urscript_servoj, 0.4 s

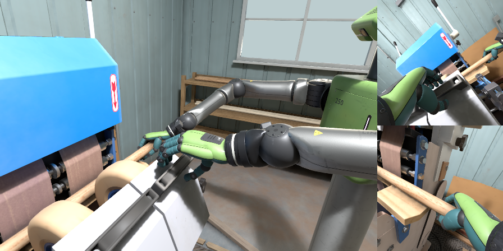R joints 84 42 -104 80 -150 33 -78, 748 -211 974, 37 34 -87, 92 -29 27, 0, tips 19 52 119, 23 61 123, 6 34 98, -10 27 83, -21 38 101. L joints -63 128 59 105 40 -17 69, 650 149 1156, 46 -28 -84, -72 44 -54, 43, tips 15 -18 124, 21 -76 125, 4 -75 125, -12 -76 121, -28 -78 109. Camera 693 572 1422, -13 -92 -37, -99 13 4
servoj([1.4739, 0.7280, -1.8065, 1.4029, -2.6095, 0.5784, -1.3664]) # right
rq_move(255) # right
set_thumb([0.019, 0.052, 0.119]) # right
set_index([0.023, 0.061, 0.123]) # right
set_middle([0.006, 0.034, 0.098]) # right
set_ring([-0.010, 0.027, 0.083]) # right
set_little([-0.021, 0.038, 0.101]) # right
servoj([-1.1073, 2.2420, 1.0284, 1.8372, 0.6895, -0.2970, 1.1961]) # left
rq_move(142) # left
set_thumb([0.015, -0.018, 0.124]) # left
set_index([0.021, -0.076, 0.125]) # left
set_middle([0.004, -0.075, 0.125]) # left
set_ring([-0.012, -0.076, 0.121]) # left
set_little([-0.028, -0.078, 0.109]) # left

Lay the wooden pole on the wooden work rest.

servoj([1.4178, 0.7375, -1.7630, 1.3961, -2.6948, 0.5455, -1.2988]) # right
set_thumb([0.020, 0.075, 0.104]) # right
set_index([0.022, 0.051, 0.120]) # right
set_middle([0.006, 0.030, 0.091]) # right
set_ring([-0.010, 0.023, 0.076]) # right
set_little([-0.019, 0.038, 0.101]) # right
rq_move(141) # left
set_thumb([0.015, -0.017, 0.124]) # left
set_index([0.022, -0.077, 0.126]) # left
